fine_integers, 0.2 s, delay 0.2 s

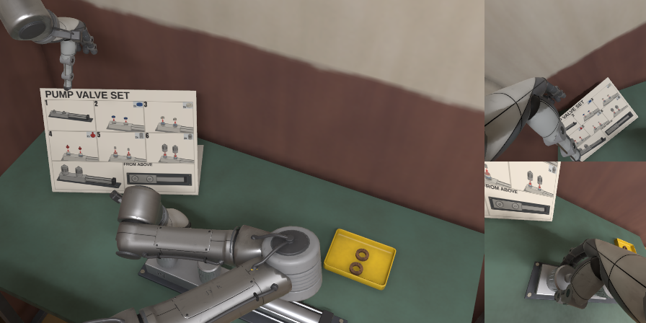R 495 -234 111, -21 19 -96, 76 -59 -29, 47, tips 13 19 134, 27 81 135, 7 84 135, -11 46 60. L 695 -44 480, 0 0 -100, -100 0 0, 104, tips 9 10 133, 25 -112 135, 6 -113 135, -11 -113 131. Camera -149 -529 1227, 64 10 -76, 14 -99 -1
49478,-23386,11078,-25740,-12596,1578,4742,1340,1892,13385,2704,8112,13522,706,8398,13508,-1070,4627,5999,69507,-4424,48004,22216,-22213,-48,10370,877,991,13309,2492,-11246,13485,646,-11257,13531,-1140,-11328,13127

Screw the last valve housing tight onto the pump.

49431,-23546,11174,-26518,-10654,1562,3186,1750,6343,11859,2385,5916,12939,564,6024,12776,-1066,4551,6056,69528,-4387,47997,22215,-22215,-24,10370,877,991,13309,2492,-11246,13485,646,-11257,13531,-1140,-11328,13127
